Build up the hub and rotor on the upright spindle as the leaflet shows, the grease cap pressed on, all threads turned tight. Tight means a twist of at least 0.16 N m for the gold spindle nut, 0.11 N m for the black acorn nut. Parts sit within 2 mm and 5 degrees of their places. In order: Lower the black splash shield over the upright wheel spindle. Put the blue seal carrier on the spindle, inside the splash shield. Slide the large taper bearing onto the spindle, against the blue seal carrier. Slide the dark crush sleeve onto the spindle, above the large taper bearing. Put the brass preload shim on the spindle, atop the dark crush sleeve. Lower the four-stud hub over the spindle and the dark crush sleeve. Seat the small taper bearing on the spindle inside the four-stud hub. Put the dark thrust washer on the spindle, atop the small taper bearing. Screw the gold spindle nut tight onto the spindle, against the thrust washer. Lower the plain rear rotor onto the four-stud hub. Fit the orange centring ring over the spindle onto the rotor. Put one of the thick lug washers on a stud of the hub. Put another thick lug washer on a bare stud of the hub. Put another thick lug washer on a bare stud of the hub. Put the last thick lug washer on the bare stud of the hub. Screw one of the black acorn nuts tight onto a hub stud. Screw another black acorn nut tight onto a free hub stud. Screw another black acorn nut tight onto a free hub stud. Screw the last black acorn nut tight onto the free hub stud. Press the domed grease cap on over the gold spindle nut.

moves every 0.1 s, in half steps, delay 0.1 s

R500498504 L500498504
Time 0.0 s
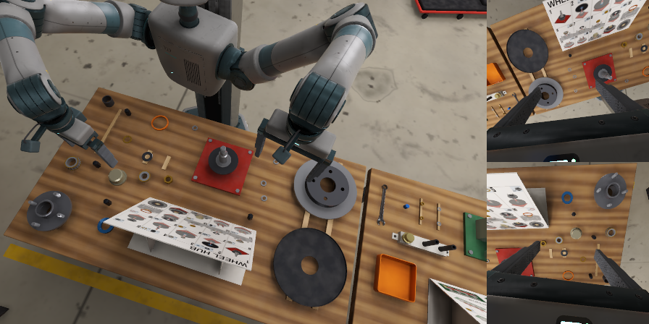C567 R403688331500600500411500546128e363635406 L533657312500600500411500546128e570617385

R500494504 L498494504
R500486504e502492496 L498486504e496488496
R498474504e502478496 L498474504e496476496
R498460504e502464496 L500458504e498460496
R498448504e502452496 L500446504e496450494
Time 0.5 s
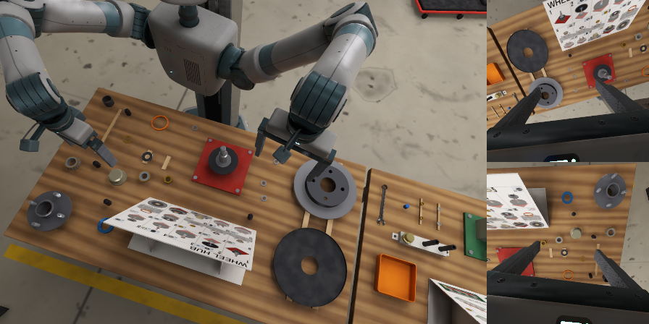C567 R403685331500600500411500546128e363632406 L533655312500600500411500546128e570614385

R500434504e506446496 L500432504e494442494
R500428502e506442496 L498428504e492440494
R500432502e506442496 L498432504e494440494
R498436502e504444496 L498436504e496440494
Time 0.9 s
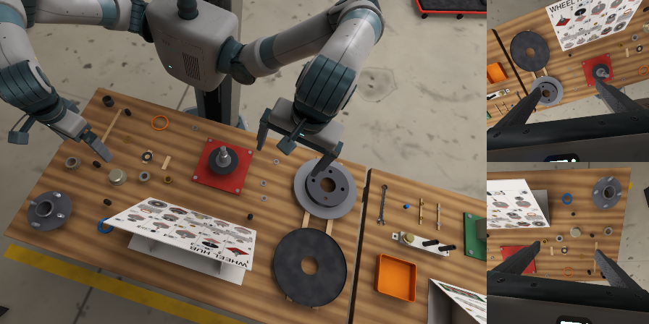C567 R403675331500600500411500546128e364622406 L533645313500600500411500546128e569605385

R498440504e502444496 L500438502e496442494
R498440504e502444496 L500438502e496442494
R500438504e502444496 L500438504e496442496
R500440504e502446496 L498442504e498442496
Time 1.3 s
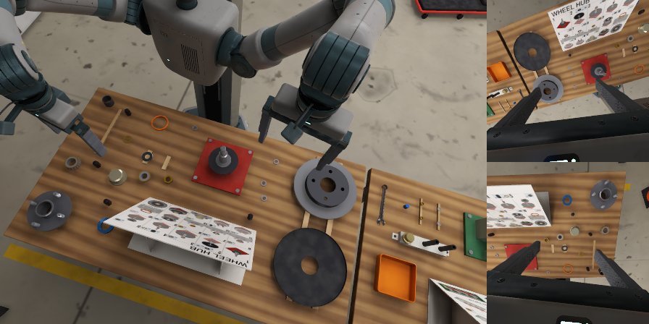C567 R403666331500600500411500546128e364613406 L533636312500600500411500546128e569596385

R500440504e502446496 L498442504e498442496
R500442504e502446496 L498440504e498442494
R498442504e502446496 L500440504e498442494
R498440504e502444496 L500438504e496442494
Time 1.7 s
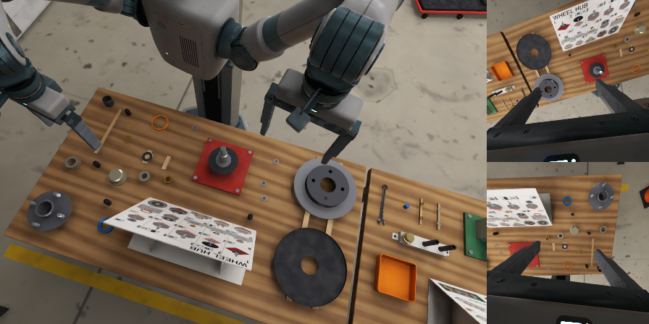C567 R403658331500600500411500546128e364606406 L533628312500600500411500546128e569589385

R498442504e502446496 L500440504e498442494
R500440504e502444496 L498440504e496442494
R500440504e502446496 L498440504e498442494
R500440504e502446494 L498440504e498442494
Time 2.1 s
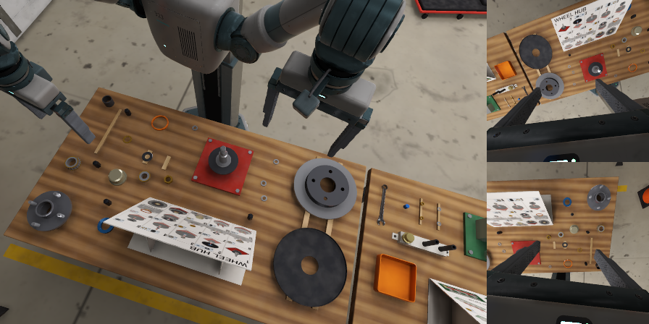C567 R403648331500600500411500546128e364595406 L533618312500600500411500546128e569578385

R498446504e500446494 L498444504e500442496
R498456504e498450496 L498454504e502448496
R498470502e500466496 L500468504e502462496
hold
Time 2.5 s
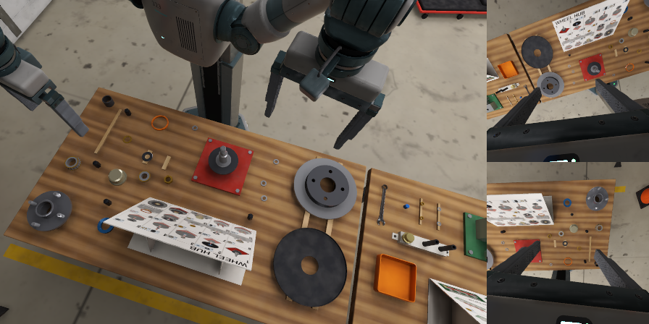C567 R403641331500600500411500546128e364588406 L533610312500600500411500546128e570571385

hold
R500494504
hold
hold
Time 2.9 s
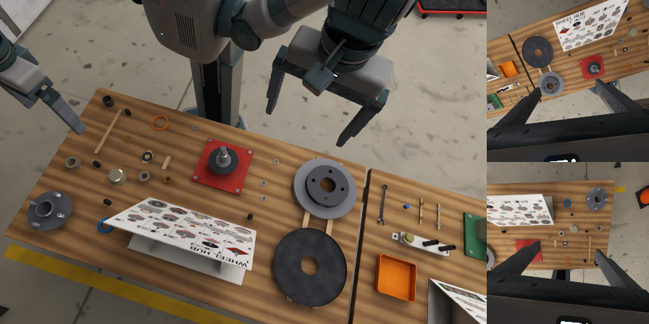C567 R403639331500600500411500546128e363586406 L533609312500600500411500546128e570568385

hold
hold
B500501500
B499506502
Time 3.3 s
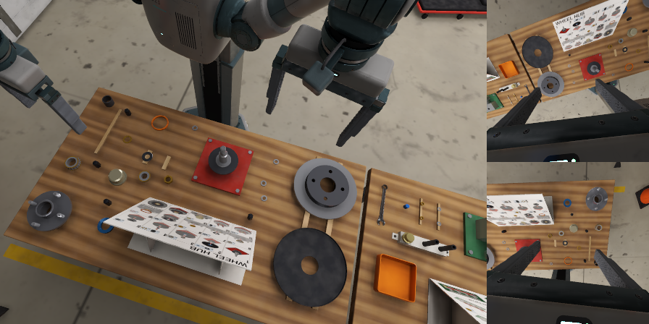C567 R403639331500600500411500546128e363586406 L533609312500600500411500546128e570568385

B498515504
B497524506
B496532508
B494540511
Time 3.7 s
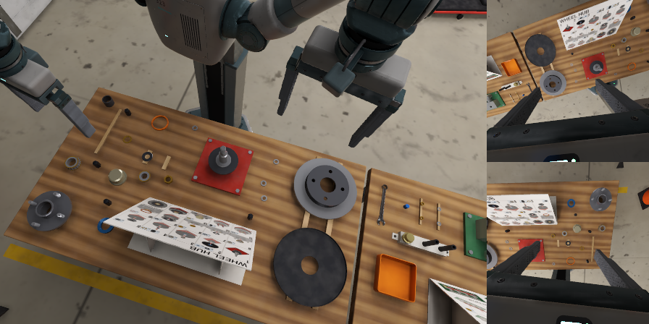C567 R413639327501600500410500544128e373586401 L544608311500600500410500544128e580568383

R506498500 B493547512
B493552513
B493556515
B492559516
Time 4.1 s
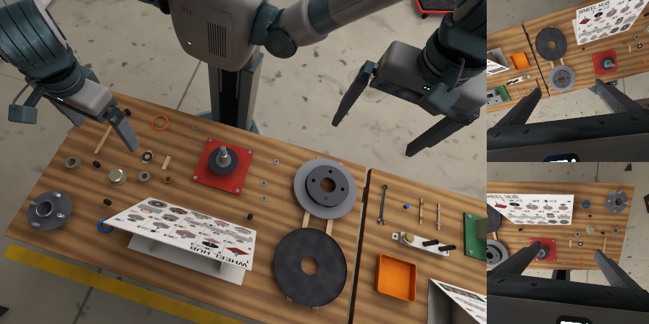C567 R440639318500600500409500541128e397586390 L572608306500600500409500540128e604568381

B491561516
B491562517
B491562517
B491561516
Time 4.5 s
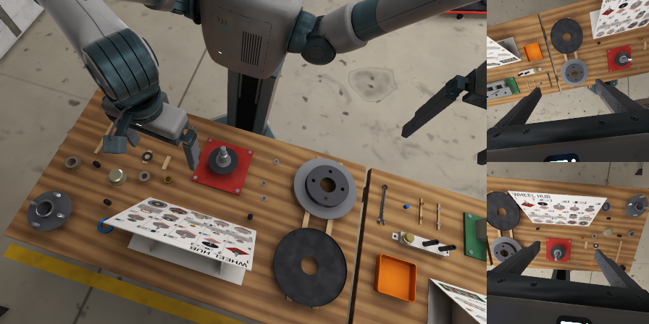C567 R473639308500600500407500536128e426586378 L605609303500600500407500536128e634568379

B492558515
B493554515
B494548513
B494542511
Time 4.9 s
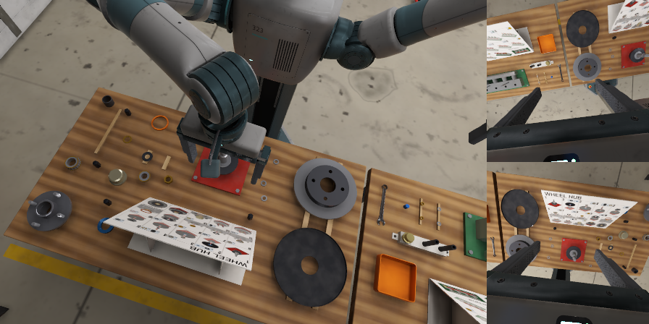C567 R503639300500600500405500532128e452586369 L635609301500600500405500532128e659568378

B495535509
B496527508
B498518505
B499510503
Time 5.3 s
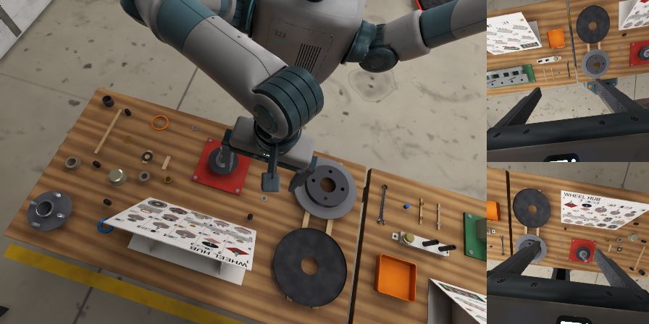C567 R518639297500600500405500530128e465586364 L650609301500600500405499530128e673568379

hold
hold
hold
L501498504
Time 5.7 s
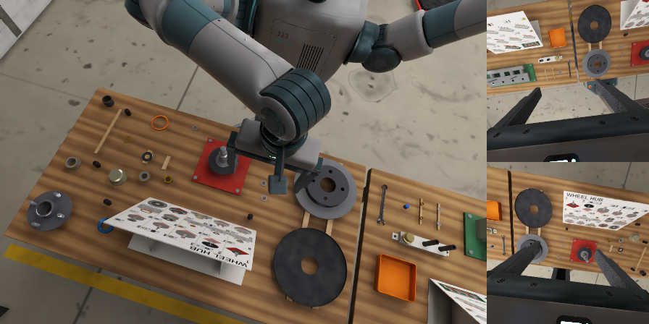C567 R518639297500600500405500530128e466586364 L650608301500600500404500530128e674568379

hold
hold
hold
hold
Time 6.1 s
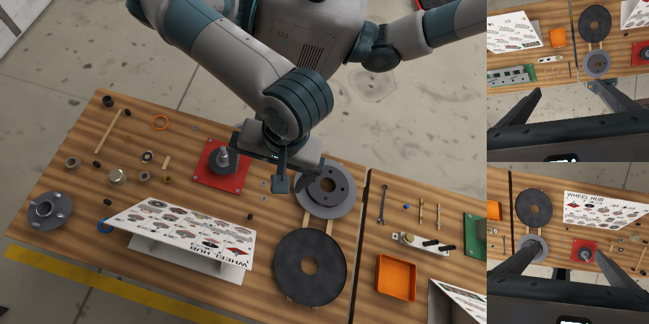C567 R519639297500600500404500530128e467586364 L651609301500600500404500529128e674568379

hold
hold
hold
hold
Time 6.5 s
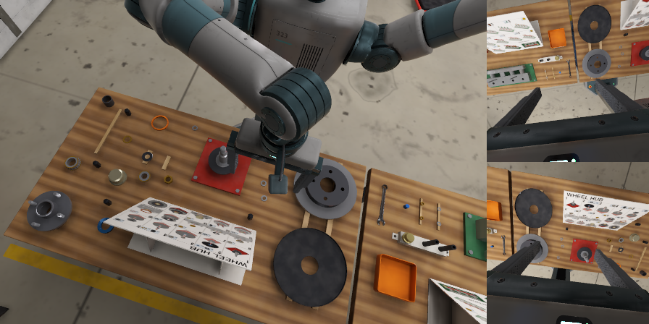C567 R518639297500600500405500530128e467586364 L650608301500600500404500530128e674568379

E498500
E481498
E452495
E421491
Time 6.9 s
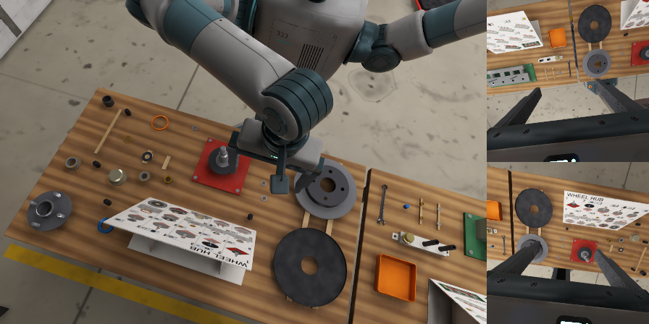C567 R519639297500600500404500530128e467586364 L651609301500600500404500530128e674568379

E404489
E408490
E434493
hold
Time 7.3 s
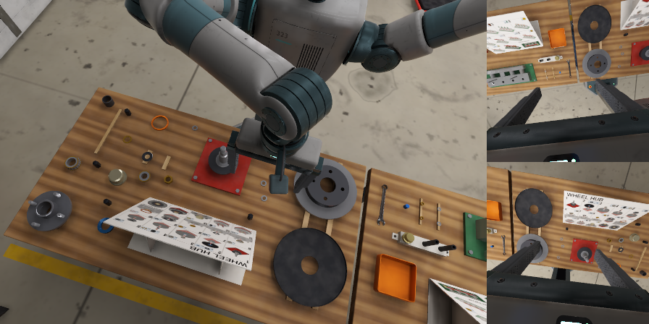C567 R519639297500600500404500530128e467586364 L650608301500600500404500530128e674568379

hold
hold
hold
hold
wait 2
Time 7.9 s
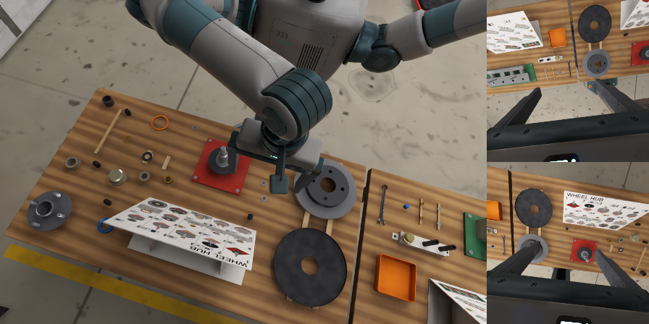C567 R519639297500600500404500530128e467586364 L651609301500600500404500530128e674568379

hold
L501498504
L507500504499498502500
L516502505497496503500
L527506506495494506500
L536508508494494506500
L544512506494492508500
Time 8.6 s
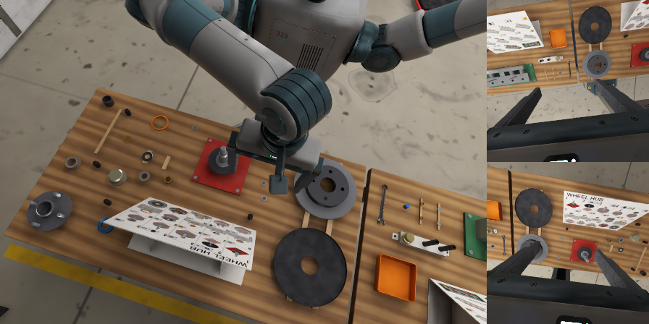C567 R519639297500600500404500530128e467586364 L653609301498600499404499528128e676570380

L548516506493490511500
L554522505493490512500
L558528505491488513500e560554513
L562534504492488515500e567564513
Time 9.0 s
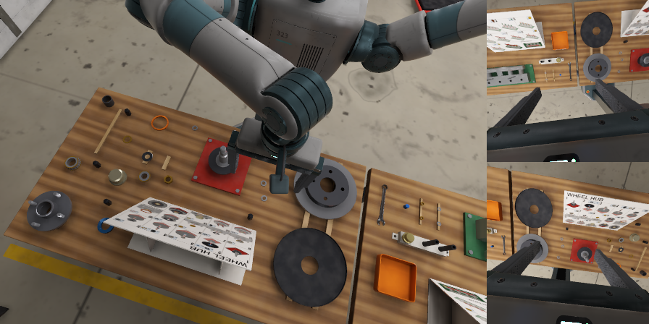C567 R519639297500600500404500530128e467586364 L661612302492600495403494523128e686577383

L564540503490488516500e569572512
L563548502491488517500e569580512
L560556498491488517500e568588511
L554562492489488520500e568596504
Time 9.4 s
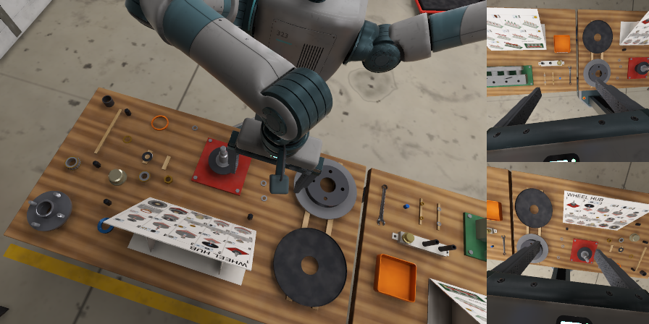C567 R519639297500600500404500530128e467586364 L672619302484598489402486517128e697589386

L548568487490490522500e566604497
L540574481490490522500e563612493
L530580474491492524500e556618485
L517584468491492524500e550624478
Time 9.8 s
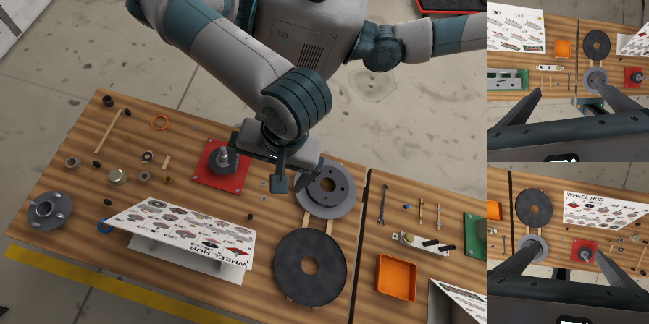C567 R519639297500600500404500530128e467586364 L680630299473595483404475512128e707606387

L504588459491494524500e541628469
L488590454492496523500e531630459
L471600446494496523500e522630447
L453618441503496522500e511634432
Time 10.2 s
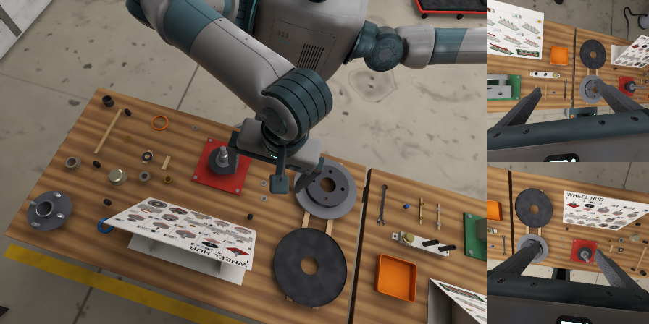C567 R519639297500600500404500530128e467586364 L681644292461589477408463511128e713626381

L433650439514492519500e499634423
L415686442527490515500e486632414
L400710453536488508500e476628409
L391710464538492501500e468622407
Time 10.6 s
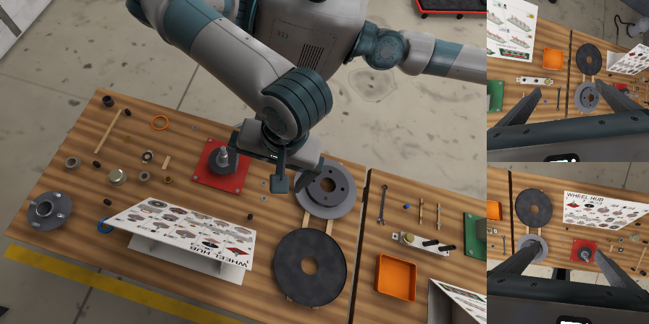C567 R519639297500600500404500530128e467586364 L671668282453587483412453503128e712646369

L386690470532500496500e457610407
L384654471524510495500e447594401
L386618468516518491500e440574399
L393584466509522489500e437552402
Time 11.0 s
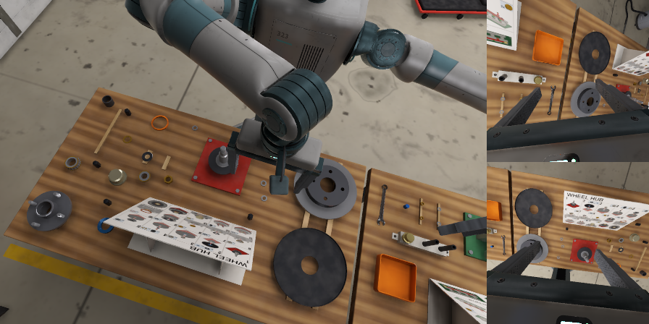C567 R519639297500600500404500530128e467586364 L654697277454589498411454495128e706662356

L400560466505524488500e437536409
L403542465500524487500e433528410
L405530464498526486500e432514414
L408520465495526483500e431504417
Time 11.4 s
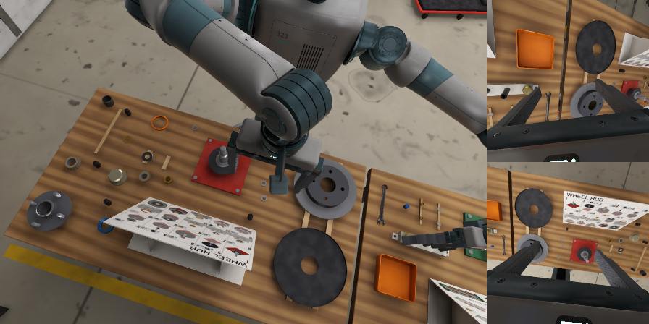C567 R519639297500600500405500530128e467586364 L638708271460591507409460505128e696666342

L412512466494526481500e429490417
L417504467494524479500e428486422
L424498469494524479500e430478427
L430492469492522480500e431474433
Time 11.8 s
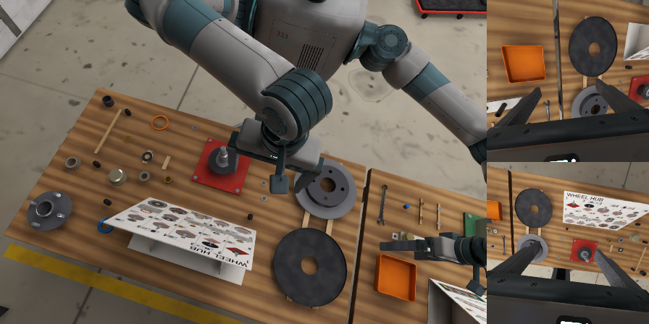C567 R519639297500600500404500530128e467586364 L626710266469595509407468518128e688665333

L437486471492522480500e433470439
L444482473490520480500e437464444
L448480474490518480500e441462451
L455478476490516480500e445466458
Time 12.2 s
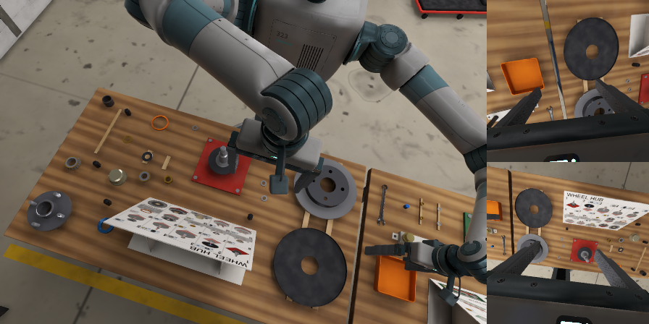C567 R519639297500600500404500530128e467586364 L615709260482598508407481531128e676659321

L460476479490514482500e446466460
L467476481490512482500e452468467
L472476483491510484500e461470474
L477478486491508486500e463472476
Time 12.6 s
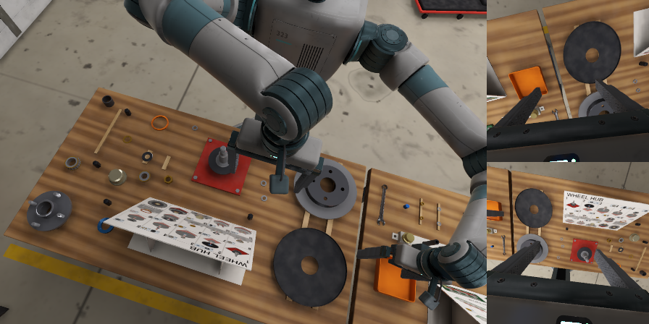C567 R519639297500600500404500530128e467585364 L609706257491600505408490538128e670655317

L483480491495506489500e469478480
L485484492495506491500e475484487
L490488495e477488486
L493492498
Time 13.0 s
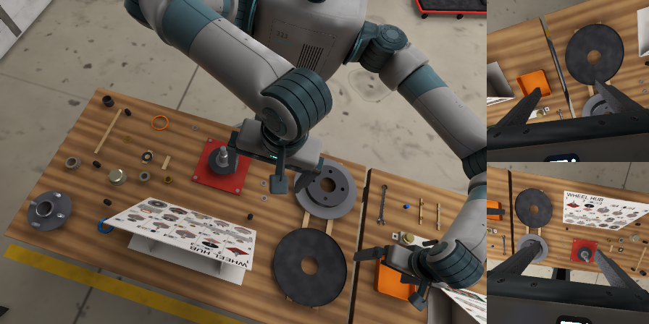C567 R519639297500600500404500530128e467585364 L606703255498600501409498542128e666651314

hold
hold
hold
hold
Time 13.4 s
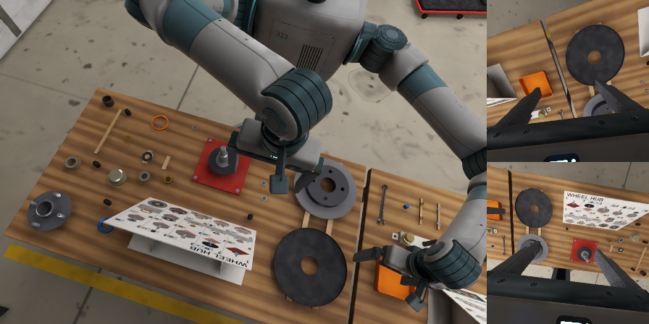C567 R519639297500600500404500530128e467586364 L606703254499600500410499543128e665650314

hold
hold
L495494506
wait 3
L499498504
hold
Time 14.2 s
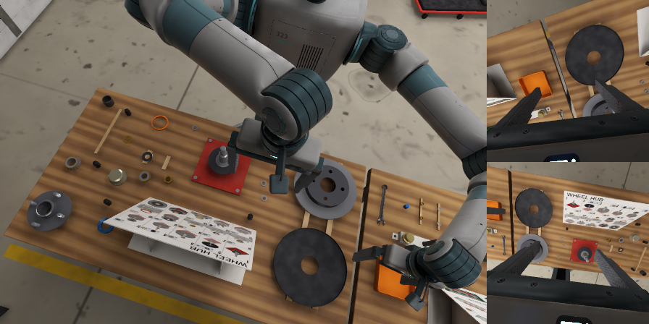C567 R519639297500600500404500530128e467586364 L605702254499600500410499543128e665650314

hold
R518524490500504500460 L488526483499504498460
R541552477500506500460 L480554462499510498460
R562580462500510500460 L473590446499512498460
R573598452500510500460 L471612440500514500460
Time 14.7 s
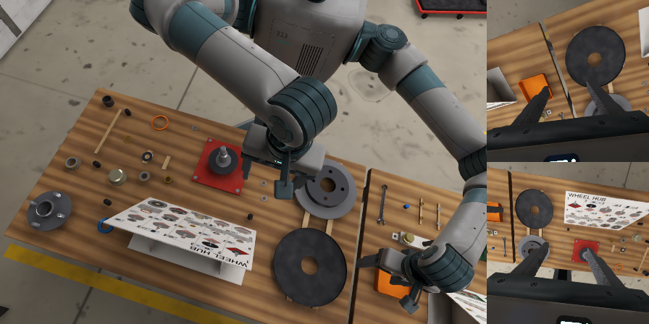C567 R522643295500600500405500532088e469587362 L604707251500600500411500546086e663651313

R577608451500512500460e568556444 L474626443498514501460
R576614454498512501474 L478632455498514501478
R571618459498512499500 L484626469498516499500
R564622464498512499500 L488618481498516499500e462552491
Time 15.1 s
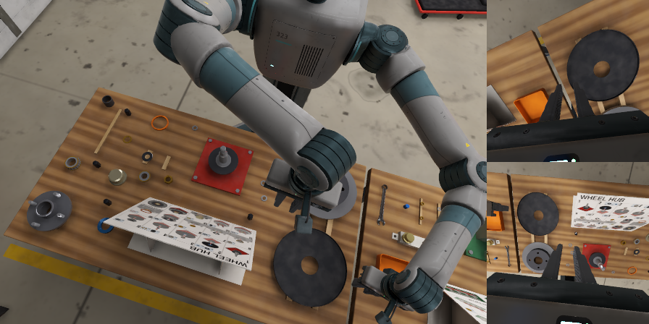C567 R534660287499600501407499538026e478595354 L600727242500600501415499552026e654659309

R555630468498512499500 L492600488496516499500
R548634473498510501500 L494580494498514499500
R541638477498510501500e542578460 L498550499498510501500
R532640482498512499500e534578462 L499526502
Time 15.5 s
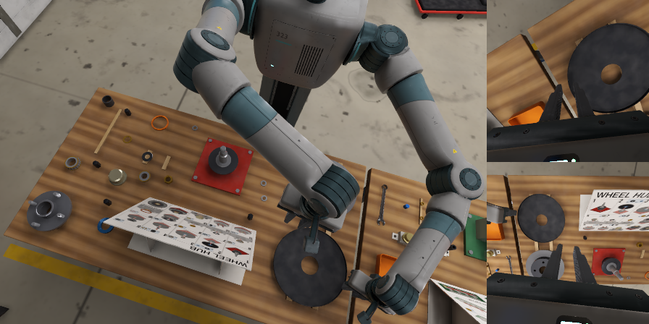C567 R544683281499600501410499544026e488609345 L599743240501600500420500560026e649668308

R524642489499512498500e525580467
R517644493499512498500e520584471
R508646498498512501500
R504646499498510501500
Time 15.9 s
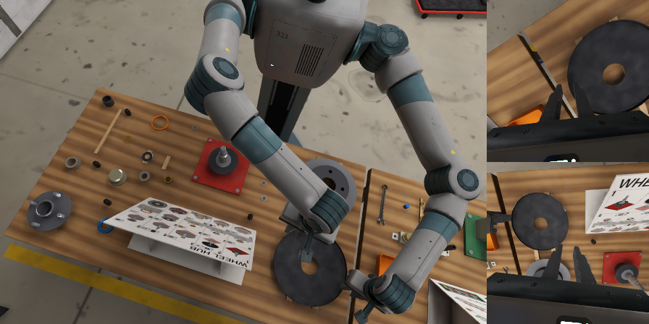C567 R547703279500600501413500549026e490617341 L599745240500600500420500560026e650668308

R501646502498510501500
R499644504499510498500
R499636504499512498500
R497624505499512498500
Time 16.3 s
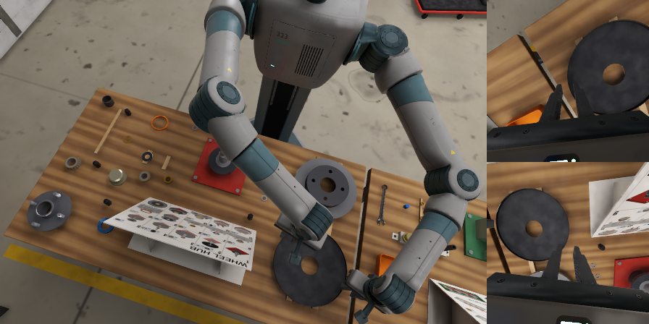C567 R547729278500600501416499554026e492633337 L599745240500600500420500560026e650668308

R499602504498512501500e518570490
R499580504498510501500e519552494
R501550504498508501500
R499526502
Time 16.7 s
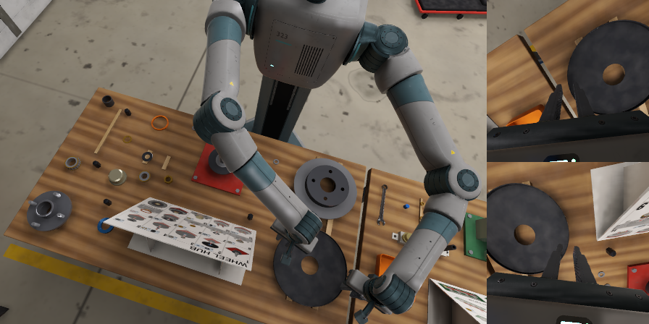C567 R547742278500600500419500559026e493641336 L599745240500600500420500560026e650668308

hold
R497502503
hold
hold
hold
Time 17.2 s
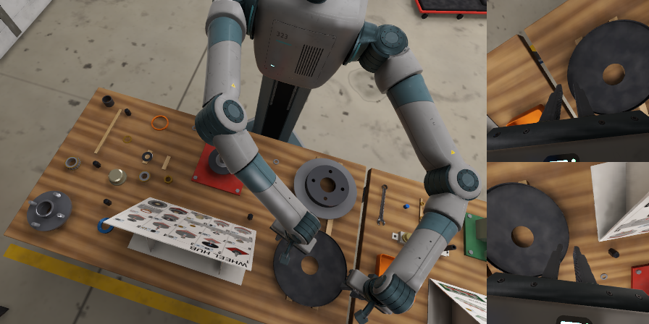C567 R547745278500600500420500560026e494643336 L599745240500600500420500560026e650668308

hold
R497496505
R497494505
hold
R497496505
hold
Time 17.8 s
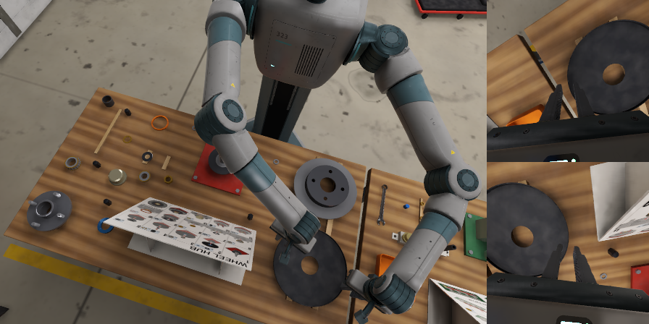C567 R547744279500600500420500560026e494642336 L599745240500600500420500560026e650668308

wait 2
R499520502e501536498 L499518502
R499540502e501560496 L496538501
R499554502 L496550501
R498550501 L496548501
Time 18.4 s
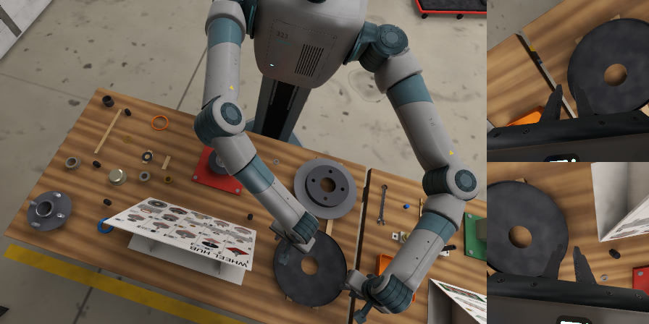C567 R547749279500600500420500560026e493648336 L598749239500600500420500561026e648670308

R499542502 L499540502
R499532504 L499530504
R499518504 L499516502
hold
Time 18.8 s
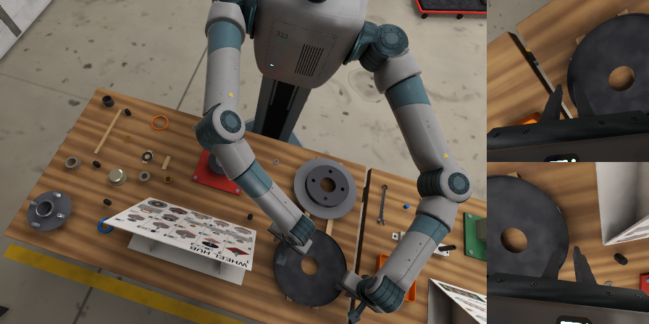C567 R547755279500600500420500560026e493652336 L598755239500600500420500560026e648673308

L499502502
hold
hold
hold
